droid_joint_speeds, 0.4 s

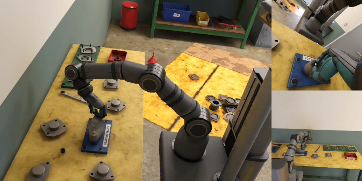R joints 5 44 -9 63 19 111 -161, 461 -47 65, -3 1 -100, -85 53 4, 5, tips 14 26 90, 15 51 92, 6 36 59. Torso joints 468. Base. Camera 350 812 836, -3 -81 -58, -99 -4 11

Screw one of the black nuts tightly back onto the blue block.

[0.17, -0.46, -0.16, 0.77, 0.77, -0.77, 1.14, 1.00, 0.000, 0.000, 0.000, 0.000, -0.004, 0.000, 0.000, 0.000, -0.008, 0.000, 0.000, 0.000, 0.000]
